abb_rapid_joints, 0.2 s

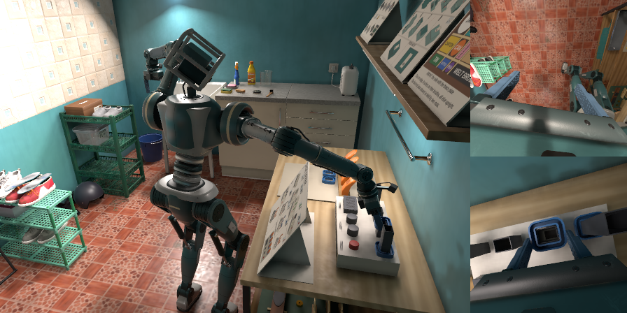R joints 76 127 -109 77 -87 40 29, 45 -806 122, 11 -41 -91, -97 -26 0, 66. L joints 147 -10 110 101 35 78 106, 314 474 412, 0 0 -100, 0 -100 0, 110. Torso joints 393. Base. Camera -1076 -849 870, 78 46 -43, 49 -87 -3
T_ROB_R: MoveAbsJ [76.3,126.6,-109.3,77.0,-87.1,40.0,28.6], vmax, fine, tool0;
T_ROB_R: g_MoveTo 66.1;
T_ROB_L: MoveAbsJ [147.4,-10.4,109.9,101.3,34.7,78.2,105.8], vmax, fine, tool0;
T_ROB_L: g_MoveTo 110.0;
Set_torso [393.2];
Set_base [0.0,0.0,0.0];

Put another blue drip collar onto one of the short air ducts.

T_ROB_R: MoveAbsJ [76.6,126.2,-110.3,76.7,-87.1,39.2,28.8], vmax, fine, tool0;
T_ROB_R: g_MoveTo 56.1;
Set_base [0.2,0.0,0.0];
